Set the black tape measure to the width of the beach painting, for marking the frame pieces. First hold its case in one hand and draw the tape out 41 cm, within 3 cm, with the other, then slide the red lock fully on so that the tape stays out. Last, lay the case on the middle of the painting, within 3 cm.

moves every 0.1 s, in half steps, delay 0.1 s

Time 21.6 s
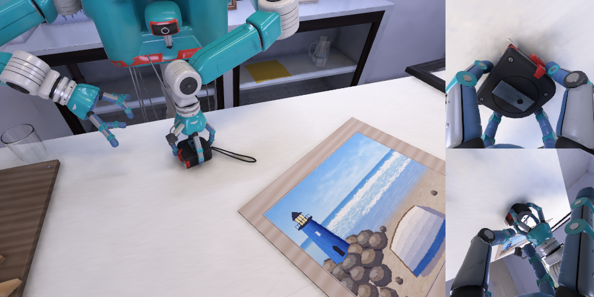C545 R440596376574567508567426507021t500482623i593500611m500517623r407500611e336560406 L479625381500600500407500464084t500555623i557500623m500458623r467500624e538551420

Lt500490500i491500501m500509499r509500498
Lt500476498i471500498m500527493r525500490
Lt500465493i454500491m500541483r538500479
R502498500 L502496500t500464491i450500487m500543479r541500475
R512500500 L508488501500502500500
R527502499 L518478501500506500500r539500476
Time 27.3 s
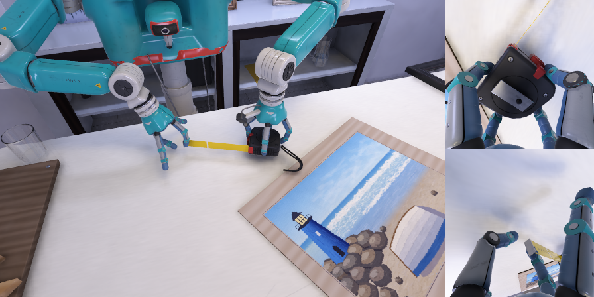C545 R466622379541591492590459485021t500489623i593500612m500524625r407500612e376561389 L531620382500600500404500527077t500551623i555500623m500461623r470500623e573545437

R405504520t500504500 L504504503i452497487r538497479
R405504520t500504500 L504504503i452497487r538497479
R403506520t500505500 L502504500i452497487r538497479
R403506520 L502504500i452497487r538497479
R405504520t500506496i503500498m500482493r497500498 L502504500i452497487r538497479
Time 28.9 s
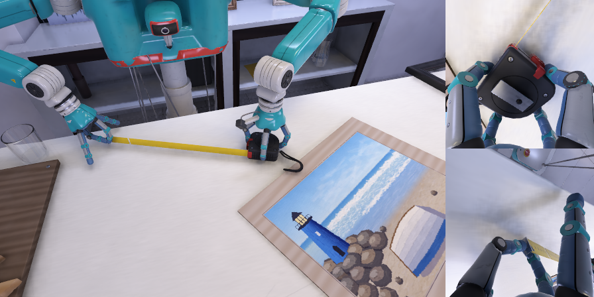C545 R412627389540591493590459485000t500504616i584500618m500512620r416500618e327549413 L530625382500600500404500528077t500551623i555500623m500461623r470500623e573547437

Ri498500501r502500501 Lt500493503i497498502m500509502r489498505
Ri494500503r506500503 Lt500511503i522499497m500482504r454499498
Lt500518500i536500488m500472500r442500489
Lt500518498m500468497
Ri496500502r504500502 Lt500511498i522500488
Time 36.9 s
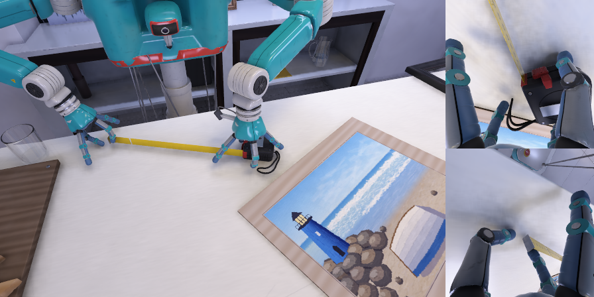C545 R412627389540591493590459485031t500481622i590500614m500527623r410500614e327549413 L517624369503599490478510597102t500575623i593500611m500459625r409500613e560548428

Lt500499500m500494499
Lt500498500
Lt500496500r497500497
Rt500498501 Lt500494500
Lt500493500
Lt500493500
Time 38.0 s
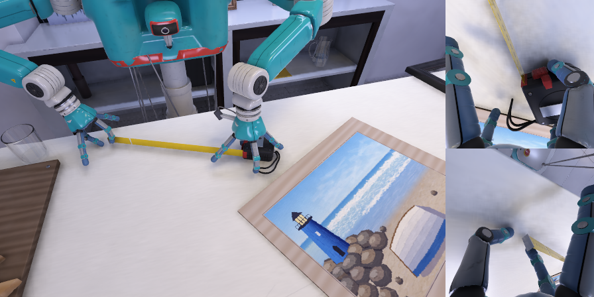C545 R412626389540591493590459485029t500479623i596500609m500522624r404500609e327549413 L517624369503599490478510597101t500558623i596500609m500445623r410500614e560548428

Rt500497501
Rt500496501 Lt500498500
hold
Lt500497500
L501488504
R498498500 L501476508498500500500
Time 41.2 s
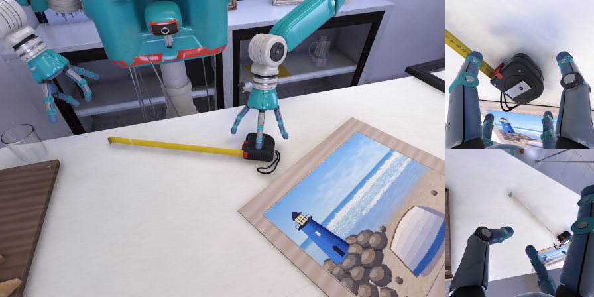C545 R412587386540591493590459485030t500478623i596500609m500522624r404500609e324529419 L526615383495596472518528594126t500573623i573500623m500427623r431500626e580540443

L500500502t500488500i488500500m500512500r509500497
L500504502t500488500i488500500m500512500e498498498
Re500492502 L500510500t500491500i491500500m500509500r508500499e494500497
L500514500t500497501i493500501m500507501r506500501
R500496502 L500516500t500506500i500500499m500500499r499500500
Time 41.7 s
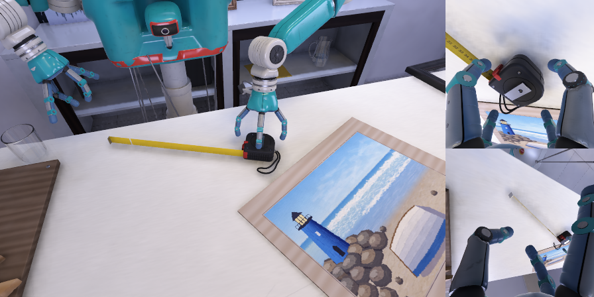C545 R412587386540591493590459485030t500478623i596500609m500522624r404500609e324529419 L526617382495596472518528594105t500559623i559500623m500441623r441500623e579540443

L500518502502500498500t500501500i499500500m500501500r501500500
L500516500t500498499r500500499
L502514500t500494500i493500500m500507500r506500500
L502512500t500483500i475500499m500525499r524500499
L500508502t500496500i497500500m500503500r504500500
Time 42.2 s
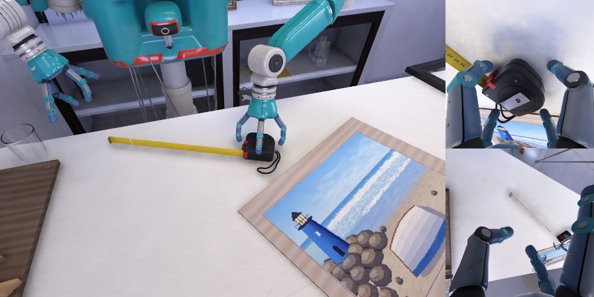C545 R412587386540591493590459485030t500478623i596500609m500522624r404500609e324528419 L526622382495596473518527595099t500557624i555500623m500445623r445500623e578543442

L500506502t500499500i496500500r504500500
L499508504t500503500i501500500
Lt500499499i501500499r499500499
Lt500496499
Lt500494500
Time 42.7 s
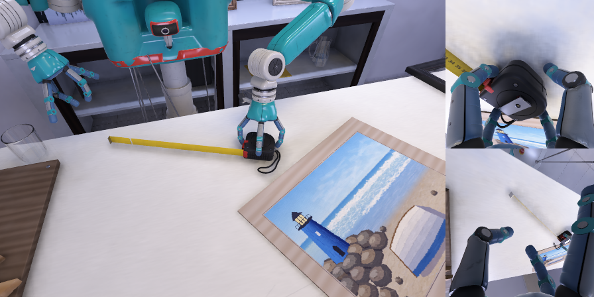C545 R412587386540591493590459485030t500478623i596500609m500522624r404500609e324528419 L526624382495596473518527595092t500552623i548500623m500446624r451500623e578544442

Lt500495500i501500500
hold
Lt500497500
Lt500497500
Lt500496500
Lt500496500
Lt500496500
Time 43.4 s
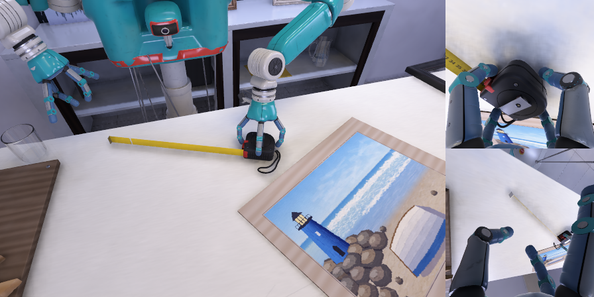C545 R412587386540591493590459485030t500478623i596500609m500522624r404500609e324528419 L526624382495596473518527595085t500545623i550500623m500446624r450500623e578544442

Lt500496500
Lt500495500
Lt500495500
Lt500492498i487500499m500512499r514500499
Lt500481494i469500494m500532496r532500494
Lt500471488i455500485m500548487r545500485
Lt500470487i457500484m500548485r544500484
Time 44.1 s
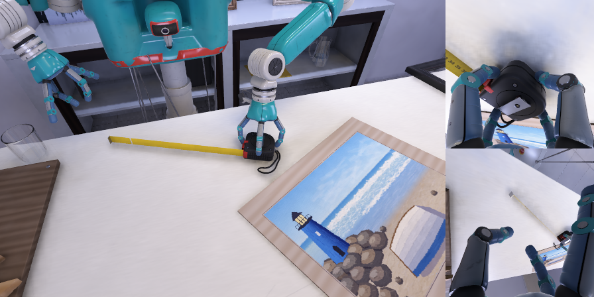C545 R412587386540591493590459485030t500478623i596500609m500522624r404500609e324528419 L526624382495596473518527595076t500537623i545500623m500448623r454500623e578544442

hold
L502494500
L507482497t500472488
L514466492498496502500
L525448484498492502500
L543440477498488502500
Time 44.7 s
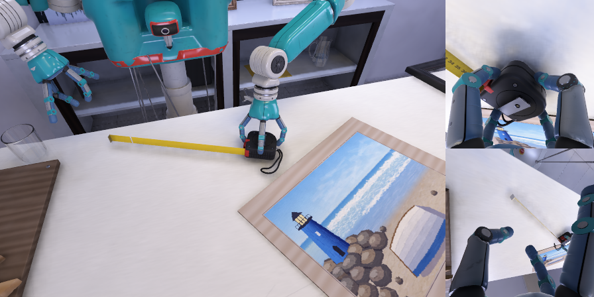C545 R412587386540591493590459485030t500478623i596500609m500522624r404500609e324528419 L527621381495596473517527595074t500536622i544500623m500449623r455500623e579543442

L561452464498482502500
L577472457498476500500
L583488454500476500500
L584492452500476500500
L584492452498474500500
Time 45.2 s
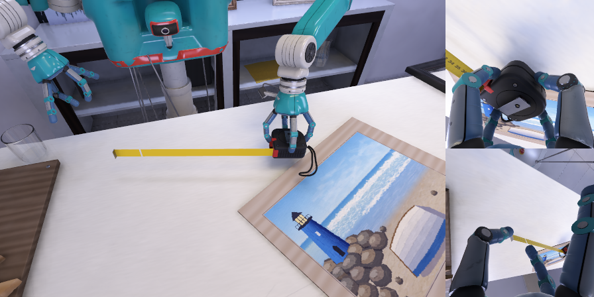C545 R412587386540591493590459485030t500478623i596500609m500522624r404500609e324528419 L542612372499596472502528596074t500536622i544500623m500449623r455500623e581539445

L584492452498474500500
L584492452498476500500
L584492450498476500500
L584494452498474500500
L577500457500476498500
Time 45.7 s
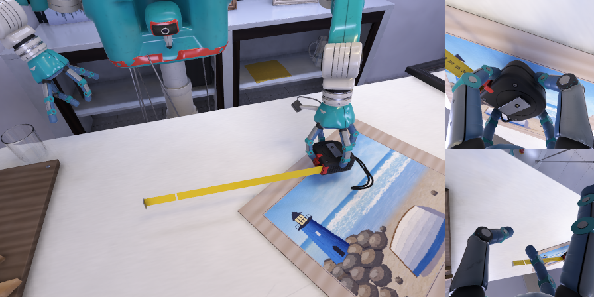C545 R412587386540591493590459485030t500478623i596500609m500522624r404500609e324528419 L567612357506596473478528593074t500536622i544500623m500449623r455500623e578543441

L563512464500480498500
L546520471498486500500
L529520483498492500500
L518512491498496498500
hold
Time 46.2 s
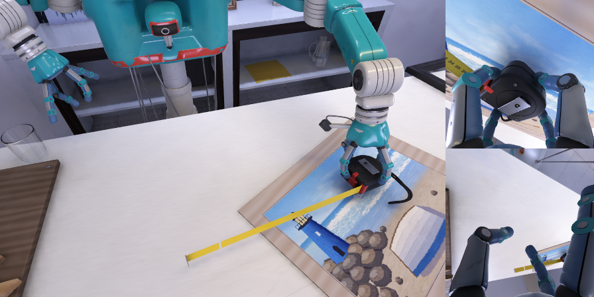C545 R412587386540591493590459485030t500478623i596500609m500522624r404500609e324528419 L582617348510596475463527589074t500536622i544500623m500449623r455500623e567550433

L502496500498498500500
hold
hold
hold
L498498502
L498502502
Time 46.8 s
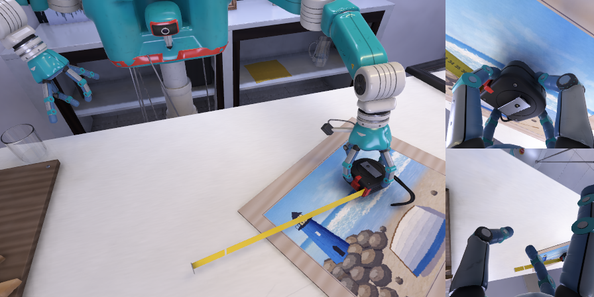C545 R412587386540591493590459485030t500478623i596500609m500522624r404500609e324528419 L583618348510596474462528588074t500536622i544500623m500449623r455500623e566551432

L497508504
L497512504
L498514502500500498500
L498514502
L496506501
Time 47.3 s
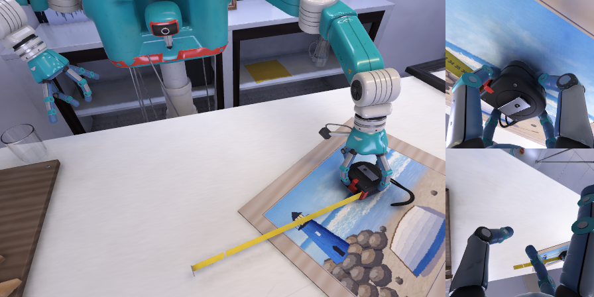C545 R412587386540591493590459485030t500478623i596500609m500522624r404500609e324528419 L583622348511596474462528588074t500536622i544500623m500449623r455500623e565554431

L498500502t500479493i467500490m500537492r534500490
L500498502t500492499i488500499m500513500r512500499
Lt500501500i501500500m500499500r499500500
Lt500502500i502500500m500498500r498500500
Lt500503500i503500500m500497500r497500500
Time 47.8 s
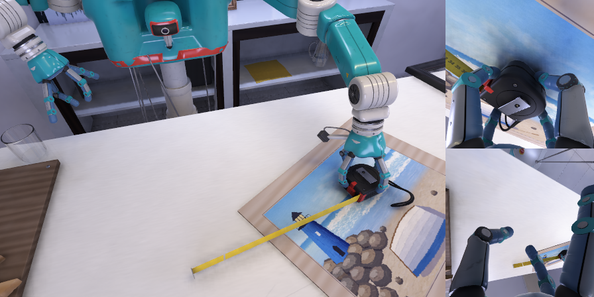C545 R412587386540591493590459485030t500478623i596500609m500522624r404500609e324528419 L583623348511596475462528588077t500537623i545500623m500447623r454500623e564555431

Lt500504500i503500500m500497500r497500500
L500496502t500518500i511500500m500488500r489500500
Lt500518500m500488500r489500500
Lm500493499r493500500
Lt500505500m500501499
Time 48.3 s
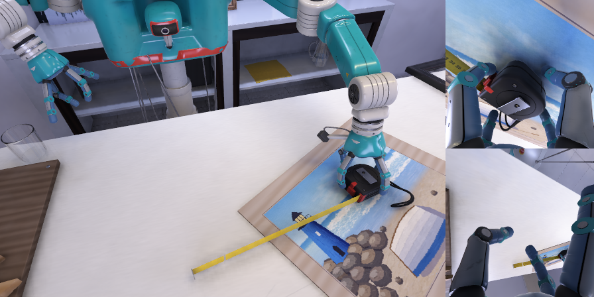C545 R412587386540591493590459485030t500478623i596500609m500522624r404500609e324528419 L583623348511596474462528588103t500552623i555500623m500436624r444500623e564555431

Li501500500m500505500
Lm500506500
Lm500505500
hold
Lt500504500i504500500m500498500r496500500
L499492496496500499500
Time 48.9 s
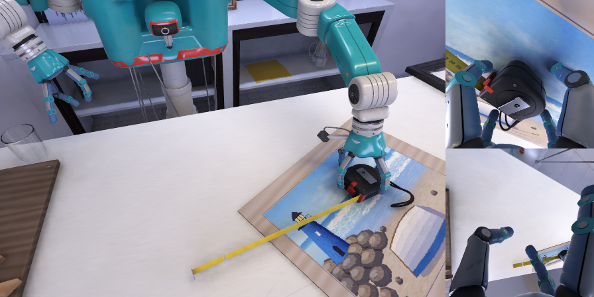C545 R412587386540591493590459485030t500478623i596500609m500522624r404500609e324528419 L583623348511596474462528588103t500558623i558500623m500441623r442500623e564555431

L498488489494500497500r497500500
L498486487492500497500
L496486485490500496500
L499484482489500496500
L501482480487500494500
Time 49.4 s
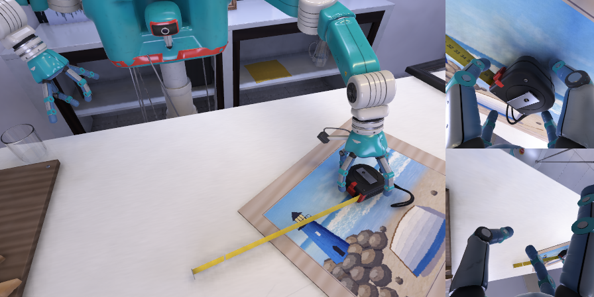C545 R412587386540591493590459485030t500478623i596500609m500522624r404500609e324528419 L582621344514594468463535586110t500561623i561500623m500439623r439500623e564554431

L506482477483500493500
L511482471477500492500
L513482470475500490500
L513484472477502490500
L508486477481502493500
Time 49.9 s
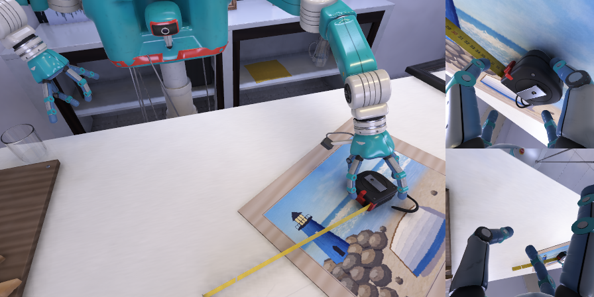C545 R412587386540591493590459485030t500478623i596500609m500522624r404500609e324528419 L585617336521585452466552578111t500563623i561500623m500439623r439500623e566553432

L507490485489500494500
L503492494494500497500t500498501
hold
hold
hold
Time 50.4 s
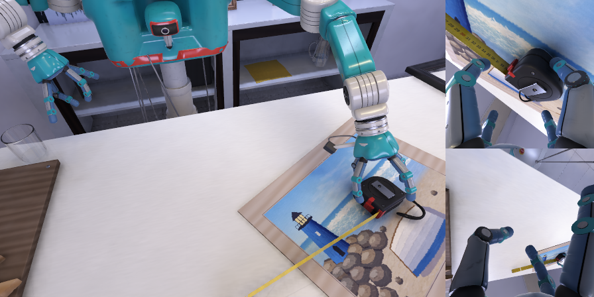C545 R412587386540591493590459485030t500478623i596500609m500522624r404500609e324528419 L586615333523581446469559575111t500563623i561500623m500439623r439500623e566553432

L497492508t500498500
L493482517
L486466534502498502500
L481450551508498503500t500501500
L475434563513500506500
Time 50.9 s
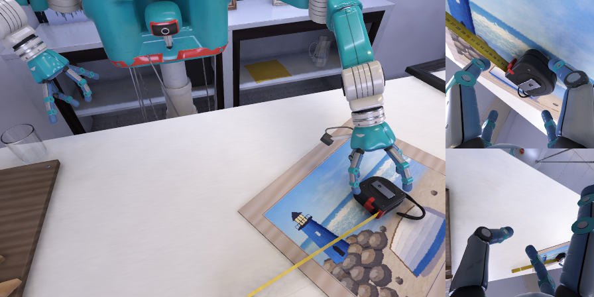C545 R412587386540591493590459485030t500478623i596500609m500522624r404500609e324528419 L584611338523582447468558575109t500561623i561500623m500439623r439500623e571548436

L473424564517500507500
L470418566519500509500e528432535
L471422564519500509500
L479440549515500507500
L486460532510500504500
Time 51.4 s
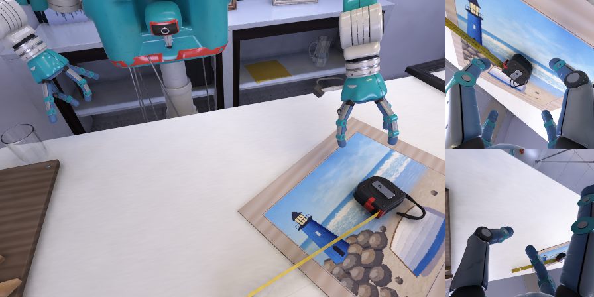C545 R412587386540591493590459485030t500478623i596500609m500522624r404500609e324528419 L577592355517590459465544582110t500562623i561500623m500439623r439500623e581531446

L491478517506500503500
hold
hold
hold
hold
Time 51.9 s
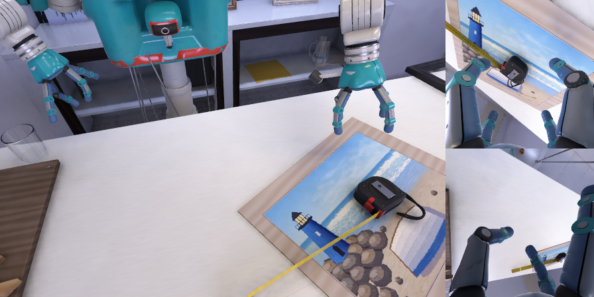C545 R412587386540591493590459485030t500478623i596500609m500522624r404500609e324528419 L576588358516591462464541584110t500562623i561500623m500439623r439500623e582528449

hold
hold
hold
hold
hold
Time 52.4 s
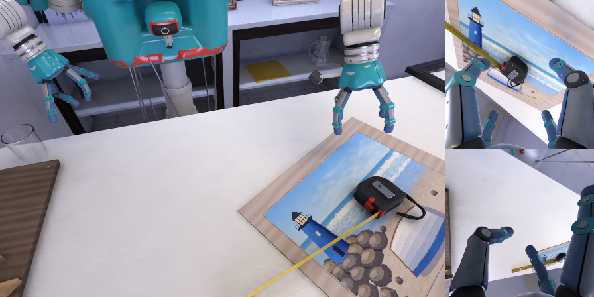C545 R412587386540591493590459485030t500478623i596500609m500522624r404500609e324528419 L575588358516591462464541584110t500562623i561500623m500439623r439500623e582528448

done
